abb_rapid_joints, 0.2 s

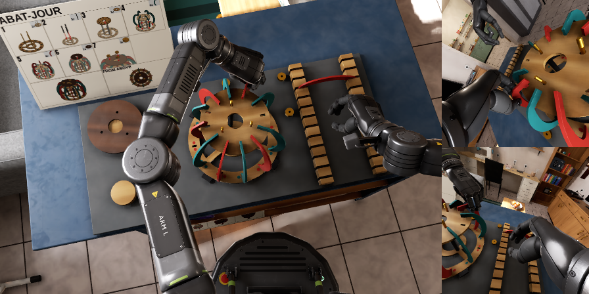R joints 100 45 -103 124 44 -60 102, 470 -76 221, 13 35 -93, 99 -2 13, 16, tips 15 31 124, 24 62 126, 6 62 126, -10 40 66, -21 39 60. L joints 82 23 -78 44 121 -82 -98, 589 125 162, 14 -15 -98, 36 93 -9, 0, tips 14 -37 124, 24 -53 125, 6 -52 125, -10 -43 56, -22 -42 51. Torso joints 323. Base. Camera 138 190 1165, 27 1 -96, 0 -100 -1
T_ROB_R: MoveAbsJ [99.5,45.4,-103.5,124.2,43.6,-59.5,102.0], vmax, fine, tool0;
T_ROB_R: g_MoveTo 15.7;
T_ROB_R: Set_thumb [14.7,31.4,124.3];
T_ROB_R: Set_index [24.1,62.0,125.7];
T_ROB_R: Set_middle [6.0,62.2,125.6];
T_ROB_R: Set_ring [-9.9,40.0,65.6];
T_ROB_R: Set_little [-21.2,38.8,59.5];
T_ROB_L: MoveAbsJ [81.5,23.0,-77.9,44.2,120.7,-81.8,-97.7], vmax, fine, tool0;
T_ROB_L: g_MoveTo 0.0;
T_ROB_L: Set_thumb [14.5,-37.4,123.7];
T_ROB_L: Set_index [23.6,-52.9,125.0];
T_ROB_L: Set_middle [6.5,-52.0,124.9];
T_ROB_L: Set_ring [-10.1,-42.9,55.9];
T_ROB_L: Set_little [-21.9,-41.7,50.8];
Set_torso [323.1];
Set_base [0.0,0.0,0.0];

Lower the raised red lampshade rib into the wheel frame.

T_ROB_R: g_MoveTo 15.9;
T_ROB_R: Set_thumb [14.7,30.9,124.3];
T_ROB_R: Set_ring [-10.0,40.0,65.8];
T_ROB_R: Set_little [-21.1,39.5,58.7];
T_ROB_L: MoveAbsJ [81.3,22.8,-77.9,43.9,120.6,-81.7,-98.0], vmax, fine, tool0;
T_ROB_L: Set_thumb [13.9,-52.3,117.9];
T_ROB_L: Set_index [22.1,-46.5,122.5];
T_ROB_L: Set_middle [5.6,-43.9,120.4];
T_ROB_L: Set_ring [-10.2,-43.1,55.8];
T_ROB_L: Set_little [-21.2,-40.9,51.4];
Set_base [0.0,0.1,0.0];
